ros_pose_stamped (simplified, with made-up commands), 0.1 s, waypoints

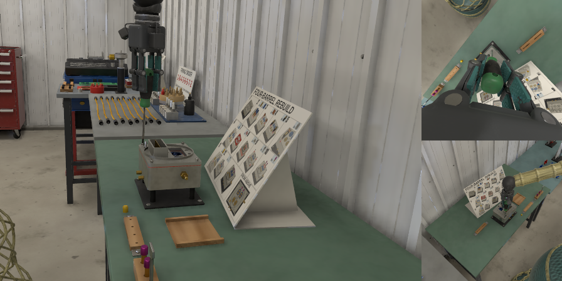R 605 131 278, 0 0 -100, 51 86 0, 31. Base. Camera 1010 -857 413, -21 94 -26, 97 24 6
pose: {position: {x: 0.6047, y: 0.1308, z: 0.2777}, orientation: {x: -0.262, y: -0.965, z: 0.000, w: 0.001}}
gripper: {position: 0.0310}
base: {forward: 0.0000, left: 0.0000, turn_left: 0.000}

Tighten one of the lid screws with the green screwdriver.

pose: {position: {x: 0.5982, y: 0.1255, z: 0.2735}, orientation: {x: -0.657, y: -0.754, z: 0.007, w: -0.001}}
gripper: {position: 0.0000}
